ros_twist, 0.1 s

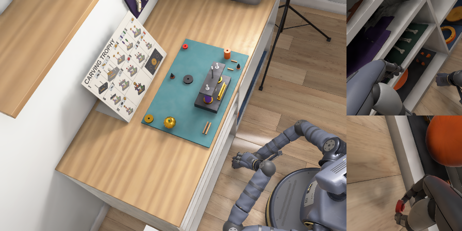R 516 -164 47, 18 -24 -95, 80 60 0, 11, tips 15 28 124, 15 64 125, 6 45 64, -10 42 57, -22 42 52. L 429 -46 502, 0 0 -100, -91 42 0, 96, tips 15 12 123, 21 -106 124, 4 -106 125, -13 -107 122, -28 -104 102. Base. Camera 371 502 2114, 30 -36 -88, -90 -41 -13

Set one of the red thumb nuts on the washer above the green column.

right_twist: {linear: {x: -0.032, y: -0.075, z: 0.009}, angular: {x: 0.48, y: 0.35, z: -0.15}}
right_gripper: {position: 0.000}
right_thumb: {thumb_x: -0.008, thumb_y: 0.013, thumb_z: -0.002}
right_index: {index_x: 0.000, index_y: 0.000, index_z: 0.000}
right_middle: {middle_x: 0.000, middle_y: 0.000, middle_z: 0.000}
right_ring: {ring_x: 0.002, ring_y: 0.008, ring_z: -0.010}
right_little: {little_x: 0.000, little_y: 0.000, little_z: 0.000}
left_twist: {linear: {x: 0.000, y: 0.000, z: 0.000}, angular: {x: 0.00, y: 0.00, z: 0.00}}
left_gripper: {position: 0.096}
left_thumb: {thumb_x: 0.000, thumb_y: 0.000, thumb_z: 0.000}
left_index: {index_x: 0.000, index_y: 0.000, index_z: 0.000}
left_middle: {middle_x: 0.000, middle_y: 0.000, middle_z: 0.000}
left_ring: {ring_x: 0.000, ring_y: 0.000, ring_z: 0.000}
left_little: {little_x: 0.000, little_y: 0.000, little_z: 0.000}
cmd_vel: {linear: {x: 0.000, y: 0.000}, angular: {z: 0.00}}
